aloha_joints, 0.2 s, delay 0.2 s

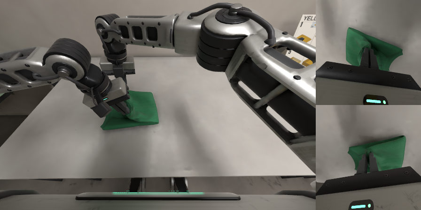R joints 98 -16 -100 50 -72 82 52, 459 150 96, -4 8 -100, 22 -97 -9, 8. L joints 82 53 -80 134 -94 80 -87, 333 117 94, 11 -26 -96, -21 94 -27, 2. Torso joints 335. Base. Head 0 52. Camera 116 0 401, 62 0 -78, 0 -100 0
[1.430, 0.932, -1.391, 2.339, -1.649, 1.402, -1.514, 0.02, 1.705, -0.284, -1.750, 0.872, -1.260, 1.430, 0.902, 0.07, 0.335, 0.000, 0.000, 0.000, 0.001, 0.899]

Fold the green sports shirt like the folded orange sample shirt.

[1.392, 0.992, -1.406, 2.362, -1.691, 1.365, -1.552, 0.00, 1.675, -0.324, -1.761, 0.829, -1.270, 1.406, 0.898, 0.07, 0.335, 0.000, 0.000, 0.000, 0.003, 0.898]
